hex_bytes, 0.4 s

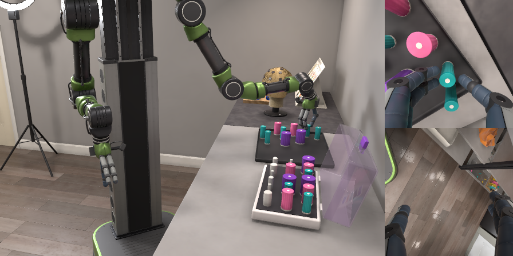R -301 603 1154, 21 87 -45, 37 -49 -79, 126, tips 0 -75 146, 12 74 147, -12 74 147. L 573 570 1687, 0 100 0, 83 0 56, 31, tips 0 25 145, 12 -24 146, -12 -23 147. Base. Camera 636, 0 33 94, 100 0 0

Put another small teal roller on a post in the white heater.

800800800800800800000800800800800800800800800800801806815800800800D378007C67FC8008477FC800842801800800800
